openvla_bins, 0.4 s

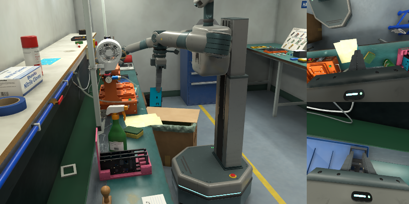R -380 -245 2529, -49 84 21, -15 -32 93, 35. L 26 -72 1440, -3 94 35, 15 35 -93, 0. Base. Camera 632, -3 -94 -33

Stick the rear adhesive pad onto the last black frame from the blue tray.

175 125 83 126 70 108 84 128 128 128 128 128 128 0 128 128 128
